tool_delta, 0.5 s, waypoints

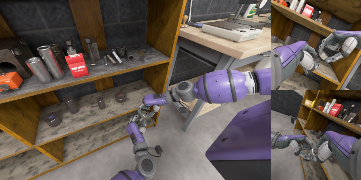R 45 459 329, -33 94 -8, -92 -31 23, 16, tips 15 25 124, 15 68 125, 7 44 63, -10 43 56. L 31 499 326, 37 33 87, 81 35 -48, 12, tips 16 -33 124, 23 -60 125, 6 -59 124, -10 -43 56. Head -36 42. Camera 1084, 0 67 74, 100 0 0

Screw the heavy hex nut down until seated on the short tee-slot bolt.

R501500500500500500502t500499500i500501500m500500500r500500500 L501499499500500500488t502475490i498511496m500509496r500500500
